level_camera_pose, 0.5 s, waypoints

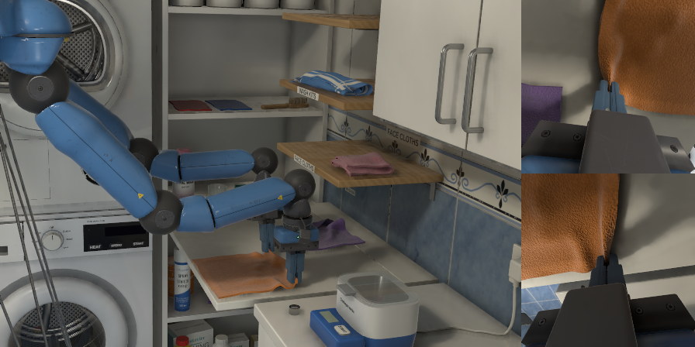R 101 650 1556, 0 100 0, 94 0 33, 6. L 41 647 1741, 8 97 -22, -94 0 -33, 4. Base. Camera 677, 1 25 97, 100 -3 0
R525662639500600500594500533006 L510662685508597478406500467004 B500500500

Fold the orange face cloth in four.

R519652637513599504593487534007 L503652683521596484408514463000
